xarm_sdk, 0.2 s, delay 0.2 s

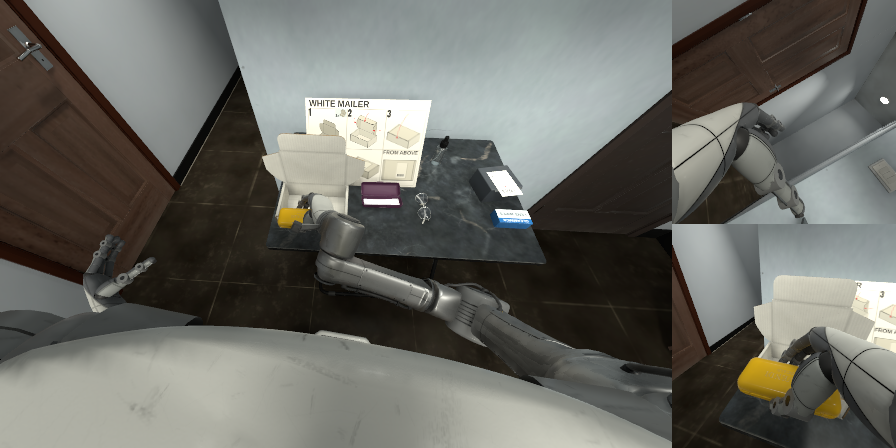R 472 170 139, 7 56 -83, 99 7 13, 49, tips 13 17 134, 26 82 135, 7 82 135, -10 82 131. L 282 547 186, 94 -29 17, -29 -96 -4, 104, tips 9 10 133, 25 -112 135, 7 -113 135, -11 -113 131. Base. Camera 120 13 701, 52 8 -85, 16 -99 0
right.set_servo_cartesian([471.9, 170.0, 138.8, 171.3, -33.0, 98.9])
right.set_gripper_position(401)
right.move_thumb(13.1, 17.2, 134.0)
right.move_index(25.5, 82.2, 135.3)
right.move_middle(6.8, 82.4, 135.3)
right.move_ring(-10.3, 82.0, 130.9)
left.set_servo_cartesian([281.6, 547.3, 186.1, -11.8, -80.0, 174.7])
left.set_gripper_position(850)
left.move_thumb(8.8, 9.9, 133.1)
left.move_index(24.9, -112.5, 134.8)
left.move_middle(6.5, -112.5, 135.3)
left.move_ring(-11.4, -113.2, 131.3)
base.move(0.0, 0.0, 0.0)

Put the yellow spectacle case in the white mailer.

right.set_servo_cartesian([541.3, 168.3, 124.6, 171.3, -32.9, 98.7])
right.set_gripper_position(280)
right.move_thumb(15.1, 55.2, 123.0)
right.move_index(23.7, 60.4, 130.3)
right.move_middle(6.3, 69.5, 132.0)
right.move_ring(-10.1, 75.1, 129.4)
left.set_servo_cartesian([281.8, 547.3, 186.2, -12.1, -80.0, 175.0])
base.move(-0.1, 0.0, 0.0)
